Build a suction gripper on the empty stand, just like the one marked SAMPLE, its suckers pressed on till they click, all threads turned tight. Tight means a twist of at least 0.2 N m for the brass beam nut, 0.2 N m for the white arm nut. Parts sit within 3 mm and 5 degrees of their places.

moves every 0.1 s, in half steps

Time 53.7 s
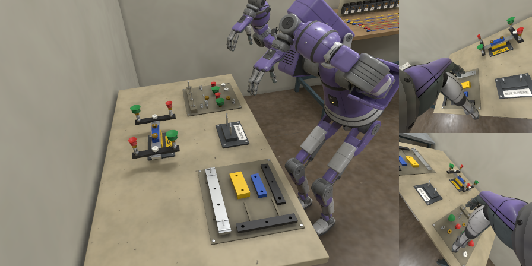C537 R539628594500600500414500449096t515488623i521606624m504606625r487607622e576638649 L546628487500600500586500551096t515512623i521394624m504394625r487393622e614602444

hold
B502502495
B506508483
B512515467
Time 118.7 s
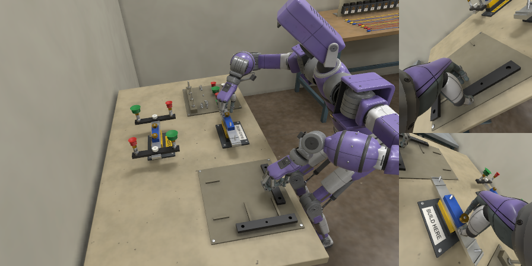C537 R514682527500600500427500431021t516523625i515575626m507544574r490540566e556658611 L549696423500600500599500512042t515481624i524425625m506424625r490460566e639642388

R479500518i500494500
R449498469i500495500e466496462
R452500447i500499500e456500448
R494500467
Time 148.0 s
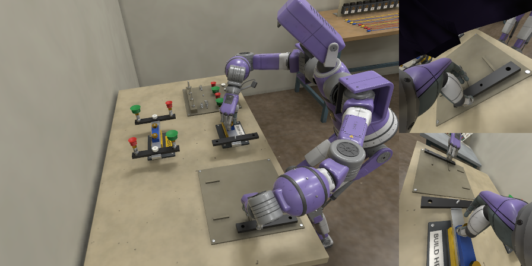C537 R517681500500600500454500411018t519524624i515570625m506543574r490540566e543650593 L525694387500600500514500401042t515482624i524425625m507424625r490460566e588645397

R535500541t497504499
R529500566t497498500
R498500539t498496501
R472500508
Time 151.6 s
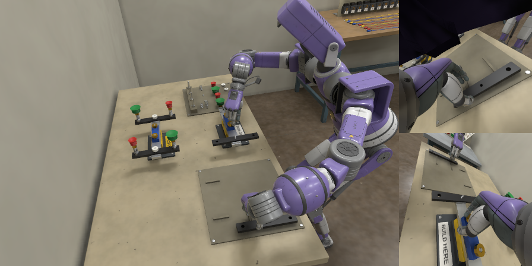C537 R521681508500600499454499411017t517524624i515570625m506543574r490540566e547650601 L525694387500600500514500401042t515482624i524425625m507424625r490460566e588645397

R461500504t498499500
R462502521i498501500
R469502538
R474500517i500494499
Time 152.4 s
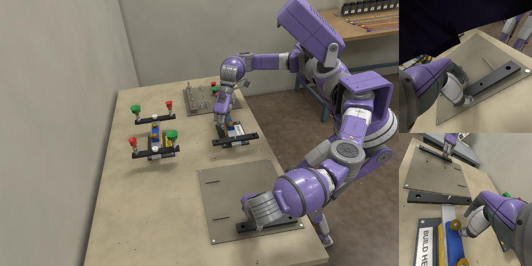C537 R510682503500600500454500411018t513523624i515570625m506543574r490540566e543650594 L525695387500600500514500401042t515482624i524425625m507424625r490460566e588645397

R537498495
R530500487t505501500
R517500487t507503500e497494495
R506500494t507506499e499494497
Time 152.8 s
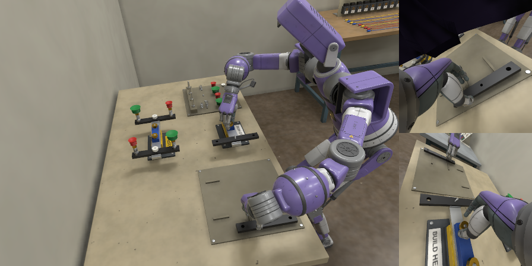C537 R516682502500600500454500411025t513517625i515570625m506543574r490540566e544650594 L525694387500600500514500401042t515482624i524425625m507424625r490460566e588645397

Rt505508499e500496500
Rt503509499
Rt500508499
R502500492
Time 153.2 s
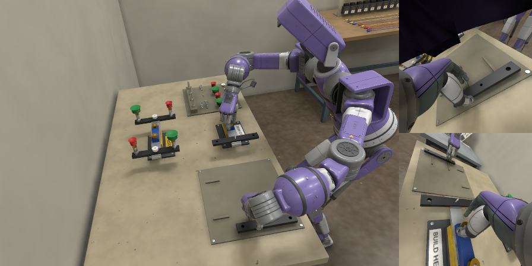C537 R516681502500600500454500411021t519521625i515570625m506543574r490540566e544650594 L525694387500600500514500401042t515482624i524425625m507424625r490460566e588645397

R510500476t498508499
R515500480t497508499
R515500513
R507500538t498497500
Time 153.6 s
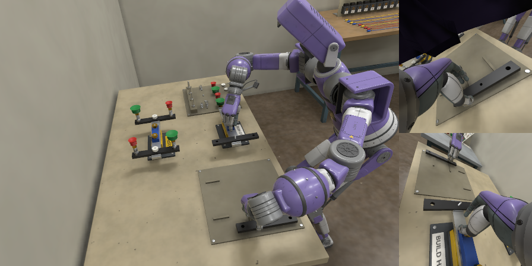C537 R519682500500600500454500411013t516529624i515570625m506543574r490540566e543650594 L525695387500600500514500401042t515482624i524425625m507424625r490460566e588645397

R487498534t499495501
R477500520
R483500507
Rt500499500
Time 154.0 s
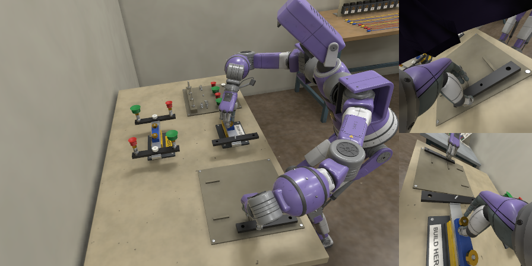C537 R516681505500600500454500411018t515524625i515570625m506543574r490540566e545650597 L525694387500600500514500401042t515482624i524425625m507424625r490460566e588645397

hold
hold
R500502500500506500500
R500502500500512500500
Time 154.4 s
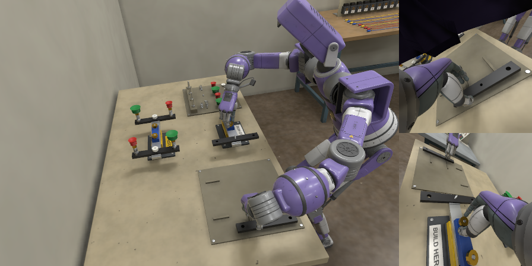C537 R516681505500600500452500412018t515524624i515570625m506543574r490540566e545650597 L525694387500600500514500401042t515482624i524425625m507424625r490460566e588645397

R500504500500514500500
R501502498502514501500
hold
R500500500500502500500
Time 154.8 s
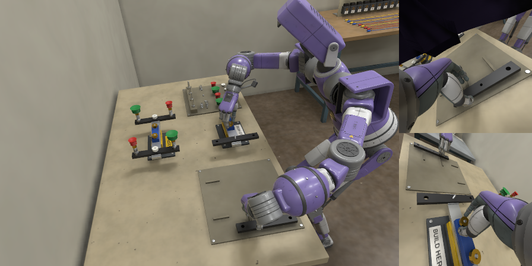C537 R516682505500600501445500416018t515524624i515570625m506543574r490540566e545650597 L525694387500600500514500401042t515482624i524425625m507424625r490460566e588645397

hold
Rt500505500i500496500
hold
Rt500505500i500496500
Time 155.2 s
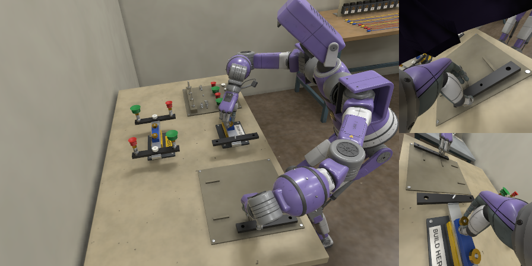C537 R516682505500600500445500416013t515527624i515567625m506543574r490540566e545650597 L525694387500600500514500401042t515482624i524425625m507424625r490460566e588645397

Rt500504500i500496500
Rt500499500i500496500
Rt500499500i500496500
Rt500508498i501493498m500500499
Rt502524492i503479492m500500497r500500498
Rt504537484i506467484r500500497
Rt505539482i507465482m500500497
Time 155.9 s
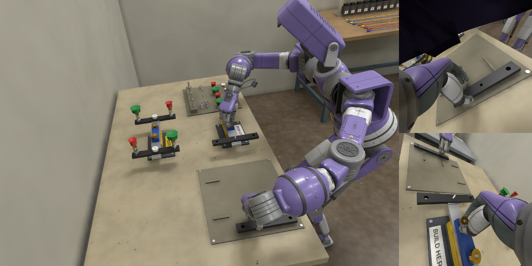C537 R516682505500600500445500416008t515530624i515563625m507544572r490540564e545650597 L525694387500600500514500401042t515482624i524425625m507424625r490460566e588645397

R500500500500508500500i507464481m500500497r500500497
R500500500500524500500m500500497r500500497
R500500500500534500500m500500497
R500500500500538500500m500500497r500500497e493490489
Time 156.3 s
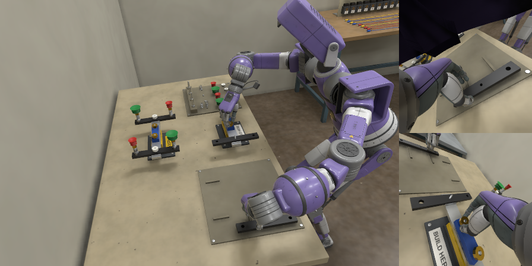C537 R516682505500600500431500428008t513530624i516563625m507544568r490540560e544650596 L525694387500600500514500401042t515482624i524425625m507424625r490460566e588645397

R500500500500538500500
R500500500500538500500t509538482m500500497r500501497
R499500502500538500500
R499500502502536501500m500500497r500501498
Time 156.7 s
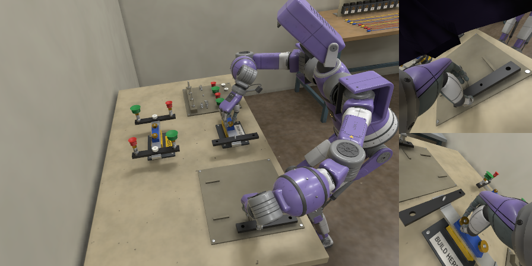C537 R516682505500600500414500450008t512531624i517563625m507544565r490541557e543649593 L525694387500600500514500401042t515482624i524425625m507424625r490460566e588645397

R500500500502536501500
R500500500500538500500t511538481m500501498r500501499
R499500502500530500500
hold
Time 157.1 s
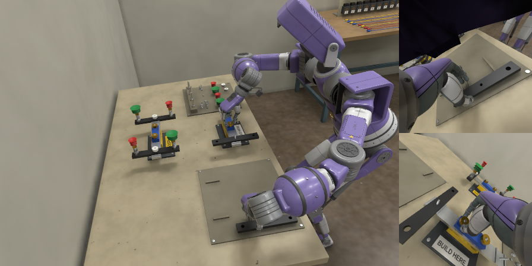C537 R516682505500600500404500471008t512531624i517563625m507545563r490542556e540649587 L525694387500600500514500401042t515482624i524425625m507424625r490460566e588645397

hold
hold
R500500500500516500500
R500500500500530500500t512538481i506465482r499501500e491490476
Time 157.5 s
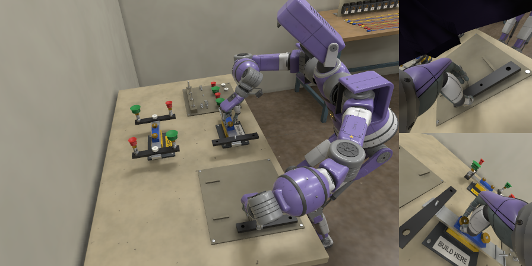C537 R516682505500600500402500478008t512531624i517563625m507545563r490542556e540649586 L525694387500600500514500401042t515482624i524425625m507424625r490460566e588645397

R500500500500522500500
hold
hold
R500500500501516498500
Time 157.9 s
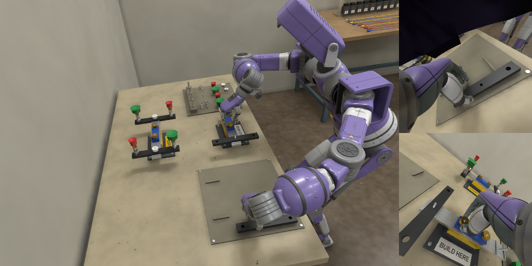C537 R516682505500600500401500485009t513530624i516563625m507545563r489543556e539647584 L525694387500600500514500401042t515482624i524425625m507424625r490460566e588645397

R500500500501530498500e492488472
R500500500502524501500
L500500500
R501500503t514539481i507466483
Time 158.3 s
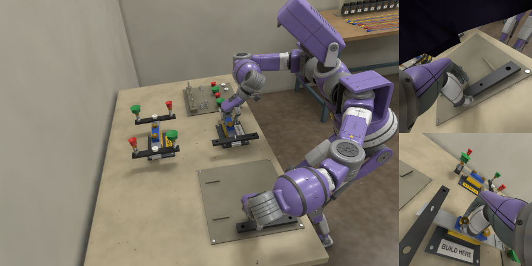C537 R516682505500600501400500498009t512530624i516563625m507545563r489543556e538646580 L525694387500600500514500401042t515482624i524425625m507424625r490460566e588645397

hold
R499500502500502500500
R500500500500510500500e497484495
R500500500500518500500e495472488
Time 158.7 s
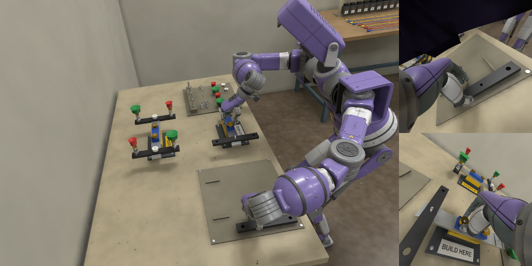C537 R516682505500600501400500502009t513530624i516563625m507545563r489543556e538645580 L525694387500600500514500401042t515482624i524425625m507424625r490460566e588645397

R500500500500516500500
hold
hold
Rt511530488i505473489
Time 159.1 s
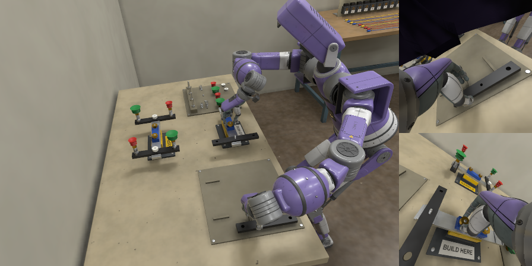C537 R516682505500600500400500507009t513530624i516563625m507545563r489543556e537642578 L525694387500600500514500401042t515482624i524425625m507424625r490460566e588645397

Rt504511497i501490497
Rt500499500i501500500
R501500503t500499500i500501500
Rt501498500i500502500
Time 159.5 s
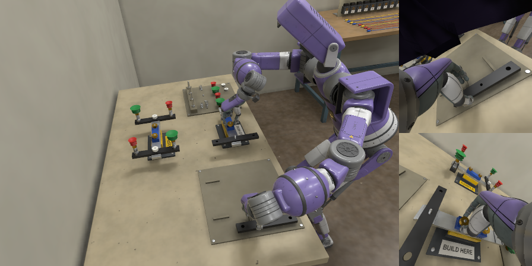C537 R516682505500600501400500507012t512528624i515566625m507545563r489543556e537642578 L525694387500600500514500401042t515482624i524425625m507424625r490460566e588645397

Rt501498500i500502500
Rt501493500i500505500m500500502r500499501
Rt502493500i500508500m500499506r500499505
Rt502495500i500506500r501497507
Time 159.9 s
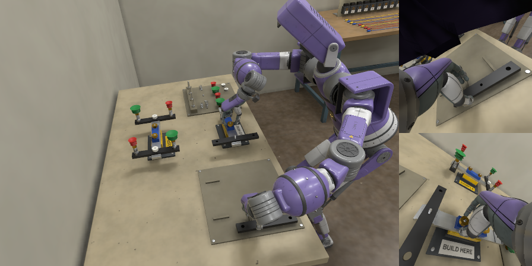C537 R516682505500600501400500508021t514522624i515572625m507544566r489542559e537642578 L525694387500600500514500401042t515482624i524425625m507424625r490460566e588645397

Ri500501500m500500506r501498507
Rt501500500m500500506
Rr500500503
hold
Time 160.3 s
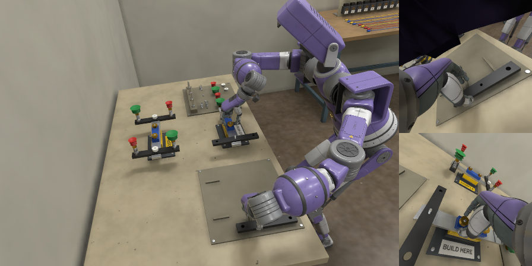C537 R516682505500600501400500508022t515521624i515572625m507544573r490540565e537642578 L525694387500600500514500401042t515482624i524425625m507424625r490460566e588645397

Rm499500502
hold
L500502500
L499514497
L497526497
L497530497
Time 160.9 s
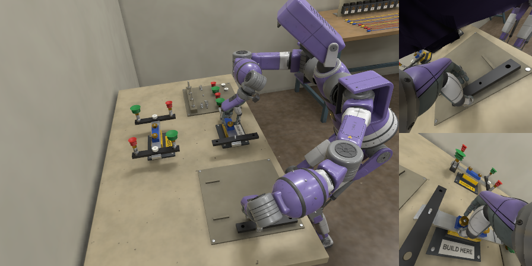C537 R516682505500600501400500508022t515521624i515572625m506543574r490541566e537642578 L525697387500600500514500401042t515482624i524425625m507424625r490460566e587647398

L501522498
L500512500
L500504500498500499500
hold
